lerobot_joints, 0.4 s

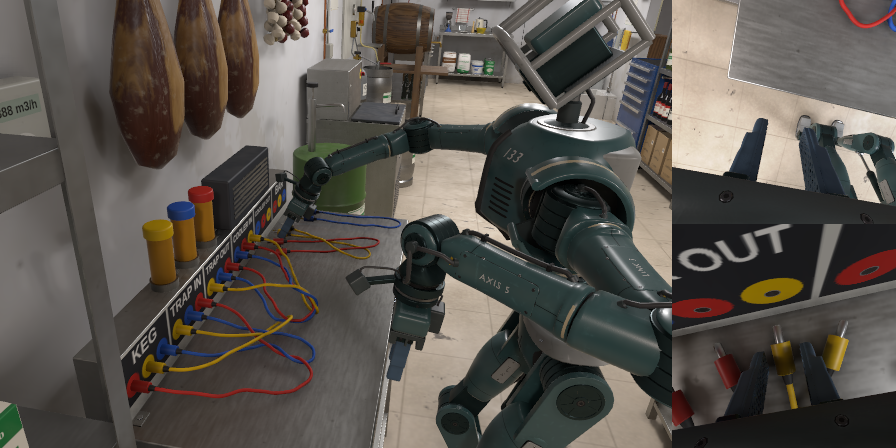R joints 79 39 -97 70 70 -52 39, 646 -272 15, 45 1 -89, 1 -100 -1, 32. L joints 97 103 -93 138 87 -87 36, 286 379 142, 14 0 -99, 1 -100 0, 32. Torso joints 439. Base. Camera 273 1003 647, 16 -90 -42, -98 -19 3
{"right_j1.pos": 79.0, "right_j2.pos": 39.4, "right_j3.pos": -96.7, "right_j4.pos": 70.3, "right_j5.pos": 69.6, "right_j6.pos": -51.9, "right_j7.pos": 39.4, "right_grip.pos": 29, "left_j1.pos": 97.4, "left_j2.pos": 102.6, "left_j3.pos": -93.1, "left_j4.pos": 138.0, "left_j5.pos": 87.3, "left_j6.pos": -87.4, "left_j7.pos": 36.0, "left_grip.pos": 29, "t1.pos": 438.5, "forward.pos": 0.0, "left.pos": 0.0, "turn_left.pos": 0.0}

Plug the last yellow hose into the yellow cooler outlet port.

{"right_j1.pos": 78.8, "right_j2.pos": 39.1, "right_j3.pos": -96.7, "right_j4.pos": 69.7, "right_j5.pos": 69.7, "right_j6.pos": -51.8, "right_j7.pos": 39.2, "right_grip.pos": 0, "left_j1.pos": 97.4, "left_j2.pos": 102.6, "left_j3.pos": -93.1, "left_j4.pos": 137.9, "left_j5.pos": 87.3, "left_j6.pos": -87.4, "left_j7.pos": 36.0, "left_grip.pos": 29, "t1.pos": 438.3, "forward.pos": 0.1, "left.pos": 0.0, "turn_left.pos": 0.0}
